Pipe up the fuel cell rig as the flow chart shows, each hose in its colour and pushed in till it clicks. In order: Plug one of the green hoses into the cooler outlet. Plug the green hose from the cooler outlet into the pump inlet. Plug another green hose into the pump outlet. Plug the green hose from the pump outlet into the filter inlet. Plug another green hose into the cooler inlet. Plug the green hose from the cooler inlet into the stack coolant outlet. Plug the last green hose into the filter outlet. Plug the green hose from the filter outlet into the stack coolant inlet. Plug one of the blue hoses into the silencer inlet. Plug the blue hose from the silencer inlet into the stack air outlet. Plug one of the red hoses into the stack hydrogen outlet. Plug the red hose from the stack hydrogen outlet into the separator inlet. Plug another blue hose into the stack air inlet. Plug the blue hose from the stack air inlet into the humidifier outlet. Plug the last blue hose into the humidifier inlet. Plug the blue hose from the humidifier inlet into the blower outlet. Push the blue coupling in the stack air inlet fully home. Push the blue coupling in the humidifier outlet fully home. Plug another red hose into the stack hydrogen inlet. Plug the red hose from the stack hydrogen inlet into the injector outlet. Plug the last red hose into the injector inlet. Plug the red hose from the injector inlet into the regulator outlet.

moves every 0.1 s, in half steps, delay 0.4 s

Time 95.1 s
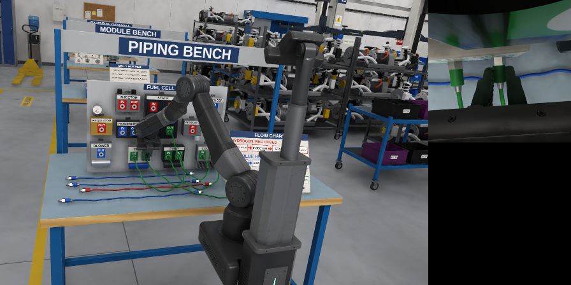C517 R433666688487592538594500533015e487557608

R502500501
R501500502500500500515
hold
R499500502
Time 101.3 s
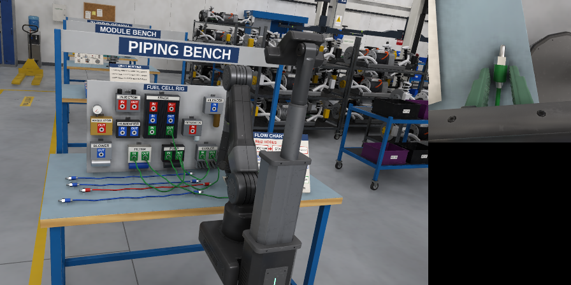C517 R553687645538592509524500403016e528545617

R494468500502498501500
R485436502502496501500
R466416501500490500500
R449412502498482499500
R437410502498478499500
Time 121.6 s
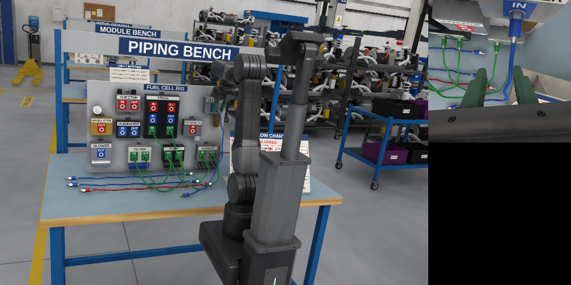C517 R516600697478592533582499557033e537531586

R497548418498462499500
R496550420498462499500
R494552421501462498500
R493556425501462498500
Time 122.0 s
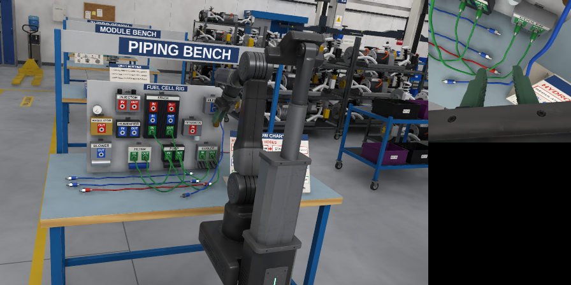C517 R515610679470592526563498578033e541528575

R490560433500462500500
R489562438500462500500
R485566444500462500500
R483570449498462499500
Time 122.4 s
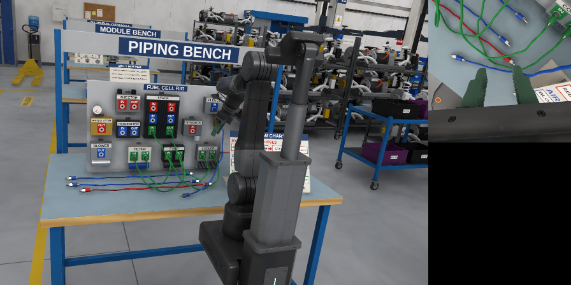C517 R514621662465592518538497592033e542528568

R482576455498462499500
R481580459500462500500
R480582463502462501500
R478580467500462500500
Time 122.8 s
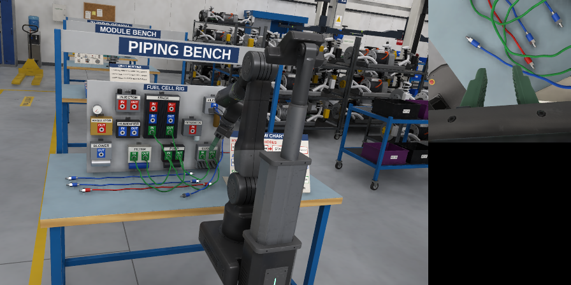C517 R511636650461592507511497599033e542528571

R476576476498462499500
R472572488498462499500
R470562502498464499500
R470552510498468499500
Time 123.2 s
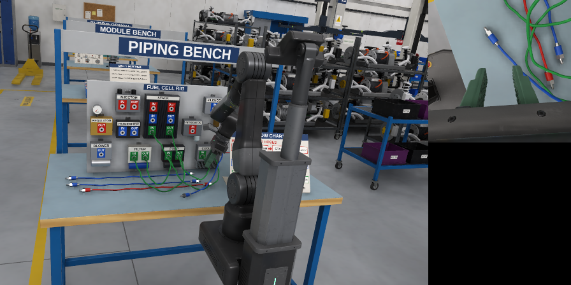C517 R506653642461592496483497598033e537530582

R478544512498476499500
R486538511498486499500
R494522505498494499500
hold
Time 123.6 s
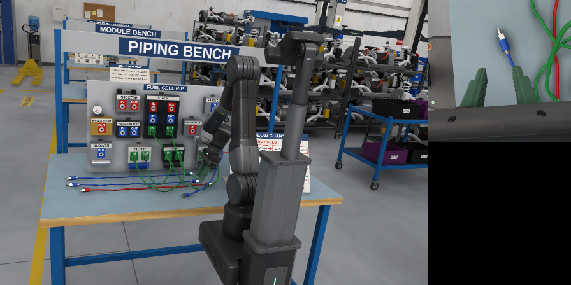C517 R500667642464592484457499590033e528536599

R501498498
hold
hold
hold
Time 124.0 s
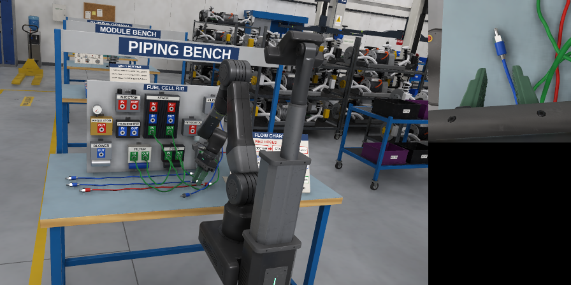C517 R498672644466592480451501587033e525539605

R502500501
hold
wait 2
R484518491
R469536485502500501500
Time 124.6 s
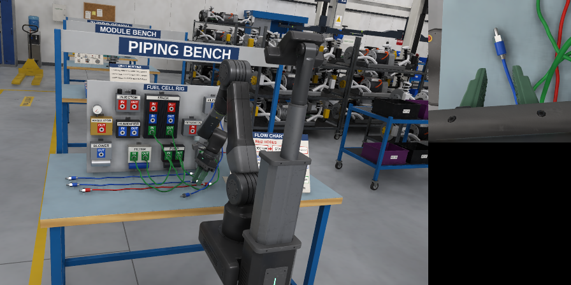C517 R498672644466592480451500587033e525539606

R464550481
R471550483
R481542488
R488528492
R493518494
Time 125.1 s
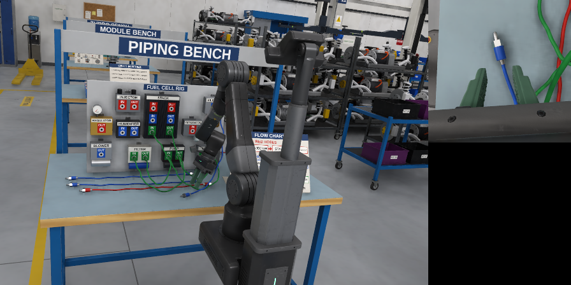C517 R494677642466592481451500587033e520542609

R497510495
hold
R501500498
R501498498500500500467
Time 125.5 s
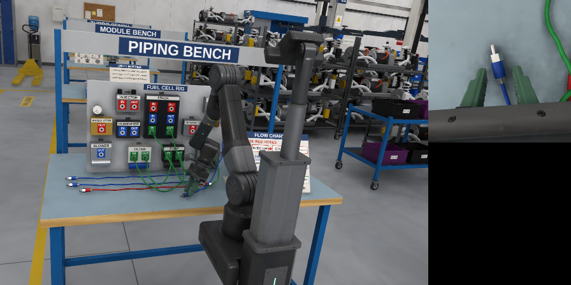C517 R490686640466592481451500587033e515546614

hold
hold
hold
hold
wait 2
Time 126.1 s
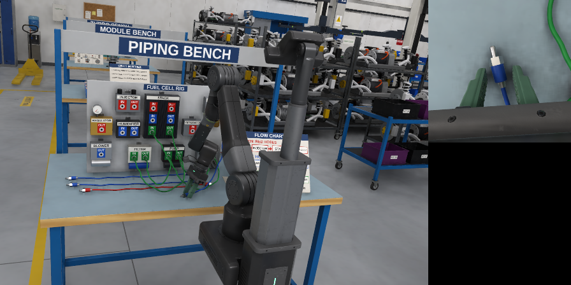C517 R489687640466592481451500587033e515546614

hold
R502470492502506501500
R504440485502512501500
R508424473502524501500
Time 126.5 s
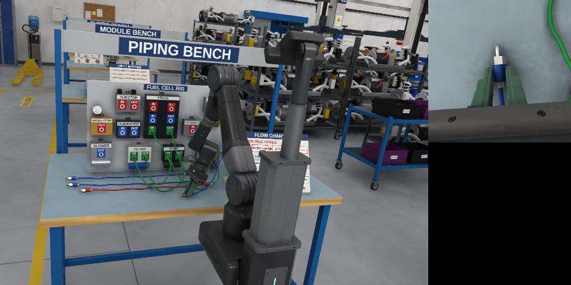C517 R489687640466592481451500587016e515546614

R506426471502534501500
R502426480502538501500
R496422491501536502500
R493418502499538502500
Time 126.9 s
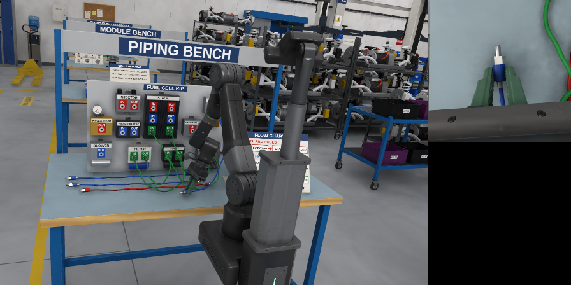C517 R490679638464592484457499590015e520539603

R491416510499538502500
R487414515499538502500
R486416519499538502500
R486418521498538499500
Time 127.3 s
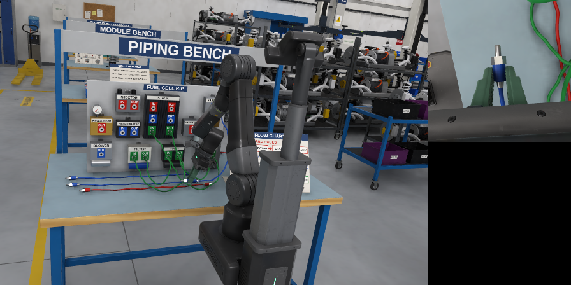C517 R490662634461592496483497599015e530531583

R485422523500538500500
R483426529499538502500
R482432534499538502500
R478440541499538502500
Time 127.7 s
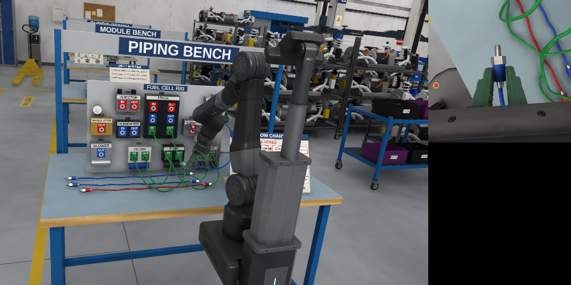C517 R487644638460592507512498599015e538528569

R475448549499540502500
R473460559500540500500
R470470566500538500500
R469480572500538500500
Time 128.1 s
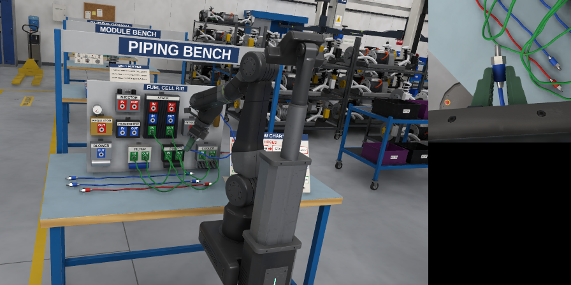C517 R483629644463591517539498592015e542527564

R468484576499538502500
R468488576501538502500
R469490577502538501500
R468492576502538501500
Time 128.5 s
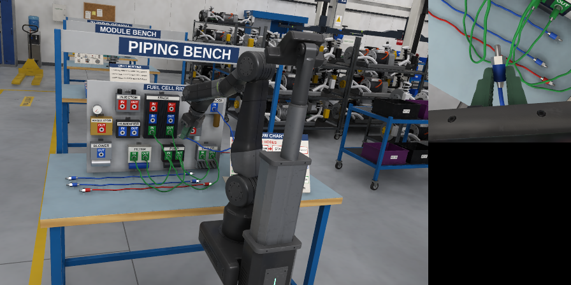C517 R477621657469592526563499577015e536528570

R468492574500538500500
R473494565500534500500
R478496556502528501500
R484496547502518501500
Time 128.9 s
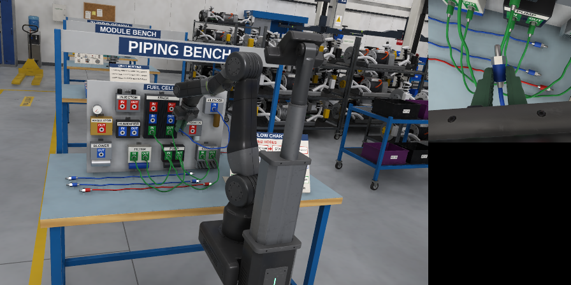C517 R470619674478591534582499557015e526531582

R487496536
R494498519499502502500
hold
R502496499
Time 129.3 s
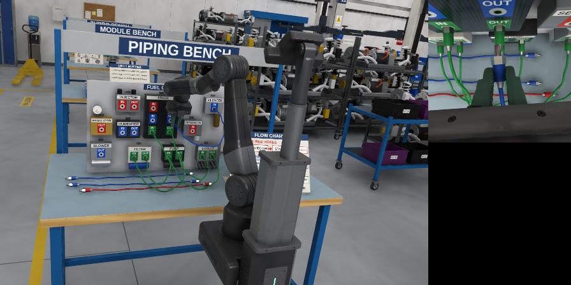C517 R464618688486591538593499536015e517536591

hold
hold
hold
R499498504502502501500
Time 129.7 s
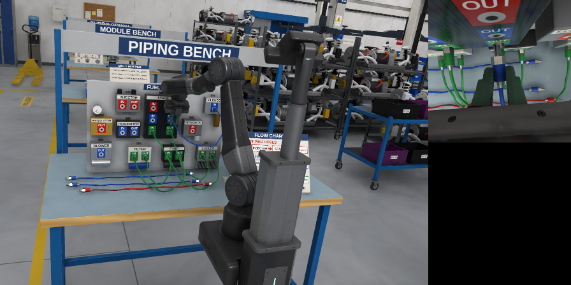C517 R463618691486591538594500534015e516537593

R497498512
R496498513502502501500
R497498512
R497498512
R497498512
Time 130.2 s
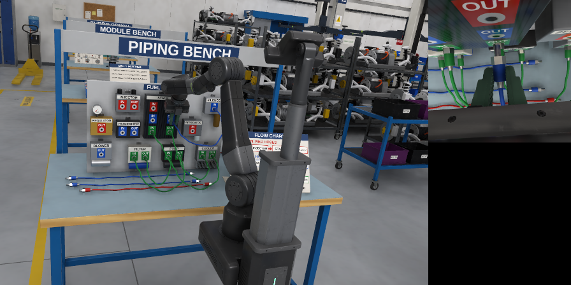C517 R463618692486591539594500534015e515537594

hold
hold
hold
R499500512504500501500
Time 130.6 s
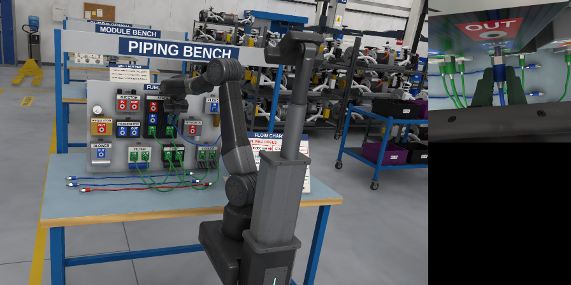C517 R461618695486591539594500533015e514538596

R494500519
R493500525504500501500
R492500527
R493500525
hold
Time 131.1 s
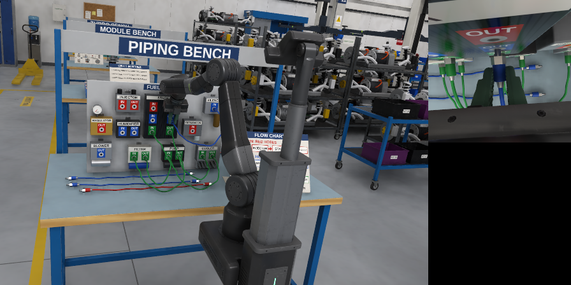C517 R461618696486591540594500533015e513539597

R494500519
hold
R495500517
R498500506504500501500
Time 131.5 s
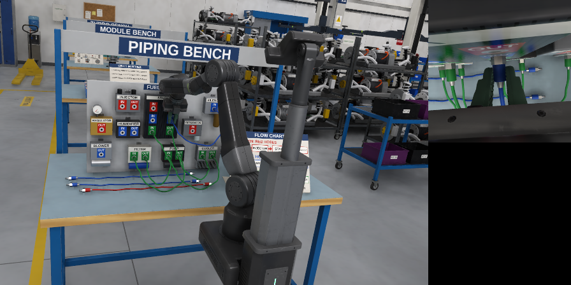C517 R461618698487591539594499533015e512540599

R503498497500500500500
R504498495
R504498495
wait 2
R502498499
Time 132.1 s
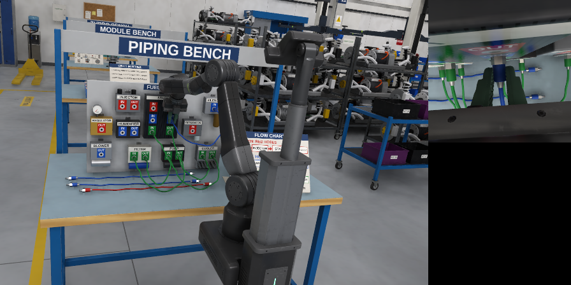C517 R461618698487591538594499533015e513539598

R501498502500500500515
hold
hold
hold
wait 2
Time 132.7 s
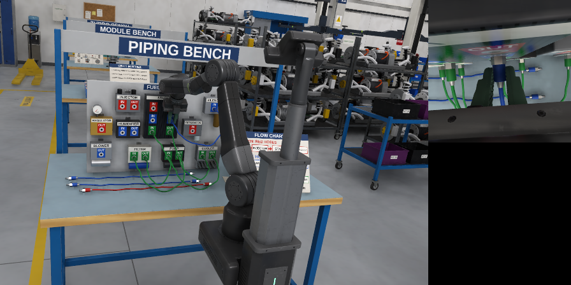C517 R461618698487591539594499533015e513539598

hold
R498474485500498500500
R490454470500494500503
R465456455501486498500
R436478448499478498500
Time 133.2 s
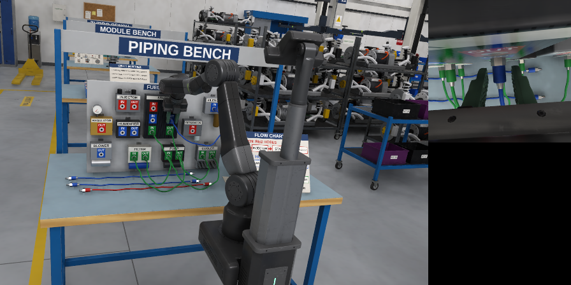C517 R461618698487591539594499533030e513539598

R416498444499472496500
R411512441499468496500
R416528436499464498500
R425542437498464499500
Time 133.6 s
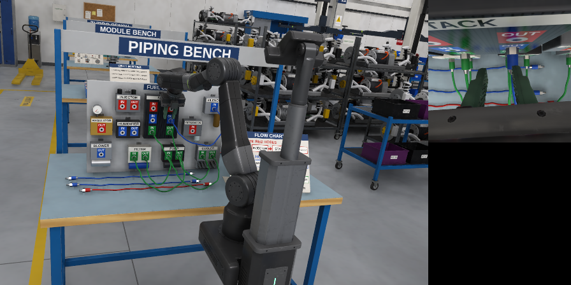C517 R453610690484591537591498542033e513538593

R433554437498462499500
R437558436496462501500
R440560435496462501500
R438562434498462499500
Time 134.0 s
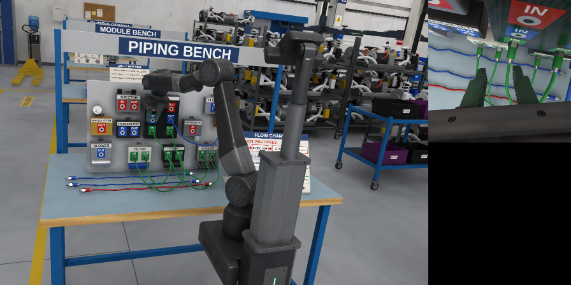C517 R435616677478592532577496563033e506539591

R437564436498462499500
R437564436498462499500
R441564437498462499500
R442564435498464501500
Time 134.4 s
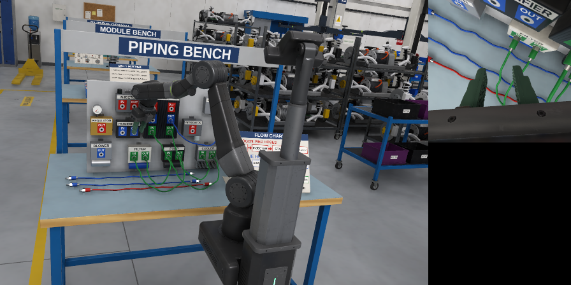C517 R421629664471593523557497582033e500542590

R442564435498464501500
R442566435498462499500
R443568438499462498500
R444566440498462499500
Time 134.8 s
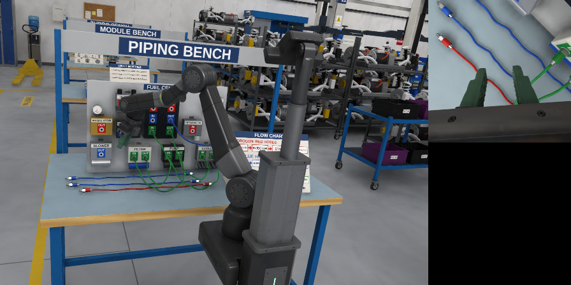C517 R407644651467593513532498595033e490547590

R446560441498464499500
R453554447498468499500
R467548461498478499500
R483540479500488500500
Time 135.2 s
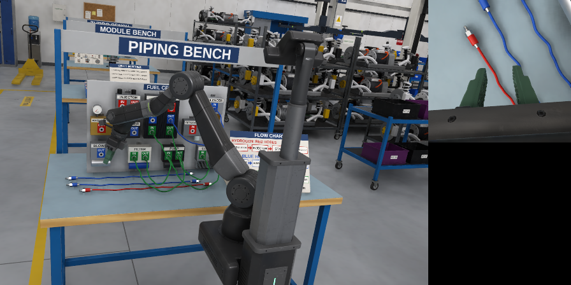C517 R394659637466594502504499600033e479555590

R495522490500494500500
R499506496
hold
hold
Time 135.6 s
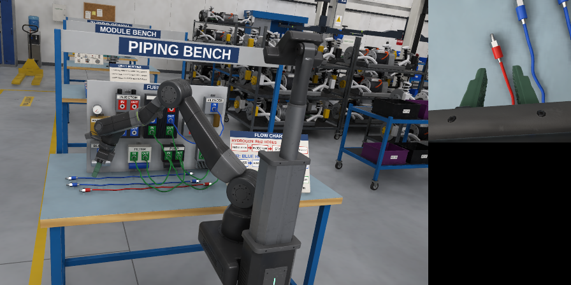C517 R386669629467594496487500599033e471562589

R502498499
hold
hold
R504498499
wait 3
R492520498500498500500
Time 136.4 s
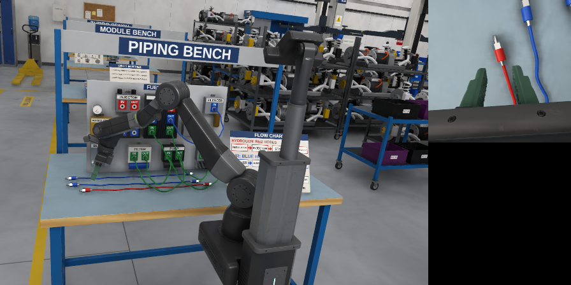C517 R386671629467594495486500599033e470563589

R484546497500494500500
R480560496
R482556497
R487542496502498501500
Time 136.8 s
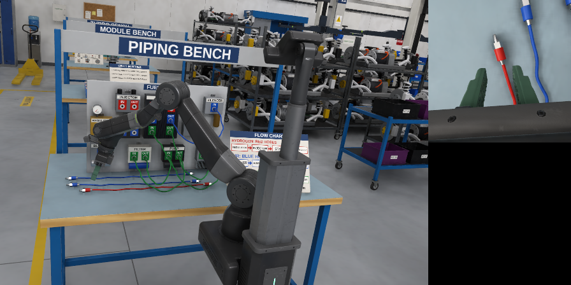C517 R386672629467594495486500599033e469564590

R492528498
R496516499
R498508499
R501502498
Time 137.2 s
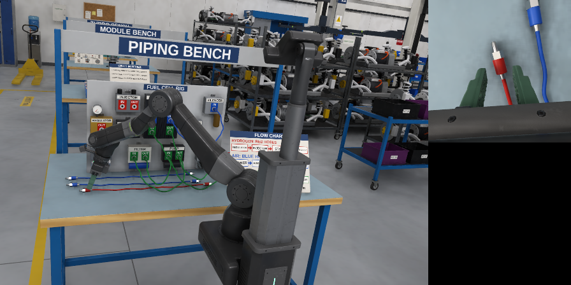C517 R381684628468594494483500599033e463572591

R501500498
R502498499500500500467
R502498499
hold
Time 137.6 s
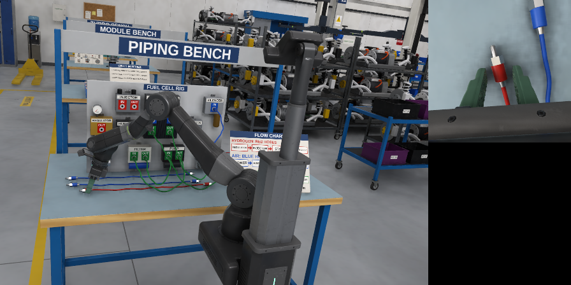C517 R380687628468594494483500598033e461574591

hold
hold
hold
hold
hold
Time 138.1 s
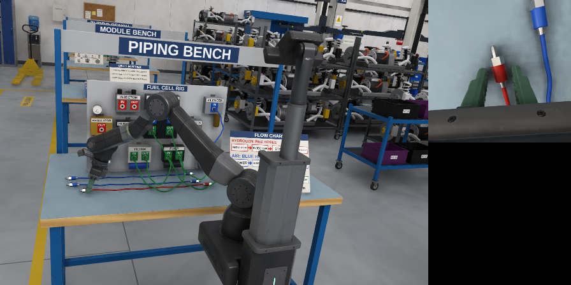C517 R380687628468595494483500598016e461574591

R492468498499502502500
R480436496499504504500
R460412493498508506500
R445408490500510506500
R434410489500512506500
R432410491500512508500
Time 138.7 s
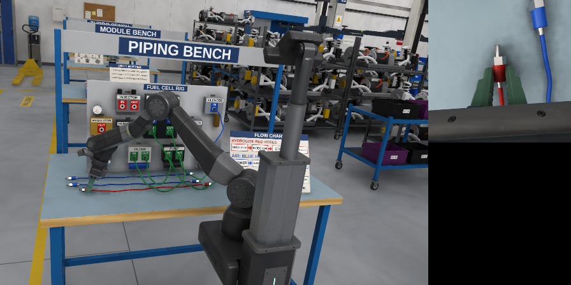C517 R379683628467594494484500599015e463572590

R432410489497512510500
R432408489499512510500
R434408489499514510500
R435408487499516510500
